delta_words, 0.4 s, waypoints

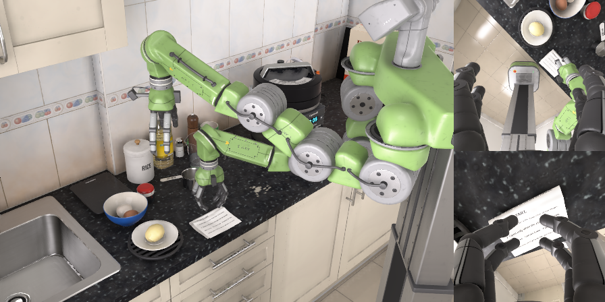R -49 1037 1387, 2 100 0, 94 -2 34, 28, tips 18 -22 147, 18 22 147, -18 22 147, -18 -22 146. L -168 685 1226, 0 100 0, 6 0 100, 126, tips 18 74 147, 18 -74 147, -18 -74 147, -18 74 147. Camera 2022, 0 51 86, 100 -1 0

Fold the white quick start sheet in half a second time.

R right 4 up 7 near 4 ccw 22 tipleft 1 close 1t500500501i500500500m500500499r500500500 L right 0
